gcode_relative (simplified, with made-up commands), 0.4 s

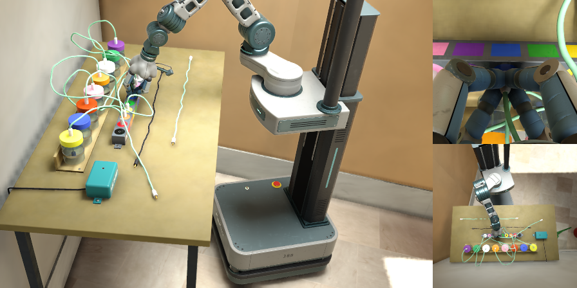R 604 -144 65, 34 -10 -94, 83 51 25, 7, tips 0 -10 154, 10 0 154, 0 16 157, -16 0 157. Base. Camera 734 1453 1049, -23 -76 -61, -97 24 6

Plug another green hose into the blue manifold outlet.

G91 G1 X-38.9 Y11.1 Z70.1 A5.7 B-0.9 C-4.1 S33.1
M100 (thumb) 0.0 -14.2 4.9
M100 (index) 18.9 0.0 7.0
M100 (middle) 0.0 22.3 8.2
M100 (ring) -19.7 0.0 8.2
